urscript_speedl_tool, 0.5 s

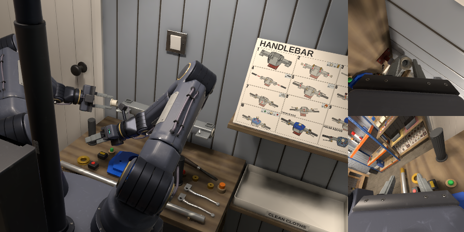R -238 733 1040, -85 50 14, 42 51 75, 60. L -223 703 1292, 93 25 26, 10 -86 50, 35. Base. Camera 850, 4 50 86, 100 -9 0

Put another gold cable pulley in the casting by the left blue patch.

speedl(in_tool([-0.016, 0.019, 0.118, -0.02, -0.46, -1.12]), a=5) # right
rq_move(117) # right
speedl(in_tool([-0.003, -0.003, 0.043, -0.01, 0.01, 0.01]), a=5) # left
rq_move(198) # left
set_base([0.000, 0.000, 0.000])
